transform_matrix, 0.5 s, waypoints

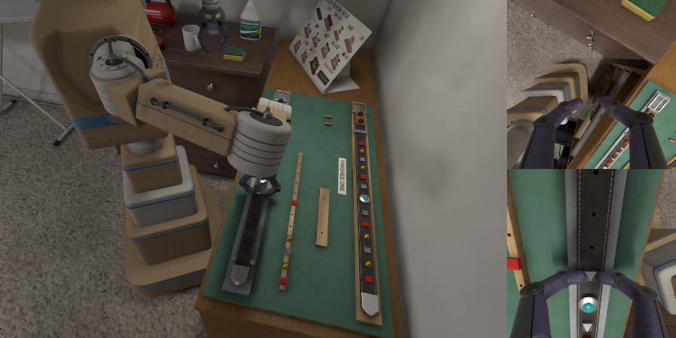R 310 -328 28, 0 0 -100, -88 48 0, 13, tips 0 -16 130, 0 13 131. L 308 235 213, 0 0 -100, 100 1 0, 25, tips 0 21 146, 0 -20 147. Base. Camera 102 -813 757, 23 61 -76, 95 -31 4
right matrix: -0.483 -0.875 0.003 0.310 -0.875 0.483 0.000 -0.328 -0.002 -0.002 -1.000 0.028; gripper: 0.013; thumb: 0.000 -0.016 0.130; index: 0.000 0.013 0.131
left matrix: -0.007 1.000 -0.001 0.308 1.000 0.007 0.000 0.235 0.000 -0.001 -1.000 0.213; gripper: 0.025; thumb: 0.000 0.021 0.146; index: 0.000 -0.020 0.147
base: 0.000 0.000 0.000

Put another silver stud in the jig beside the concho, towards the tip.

right matrix: -0.483 -0.875 0.004 0.309 -0.875 0.483 0.000 -0.328 -0.002 -0.003 -1.000 0.027; gripper: 0.028; thumb: 0.000 -0.022 0.130; index: 0.000 0.022 0.131
left matrix: -0.007 1.000 -0.001 0.308 1.000 0.007 -0.001 0.235 -0.001 -0.001 -1.000 0.213
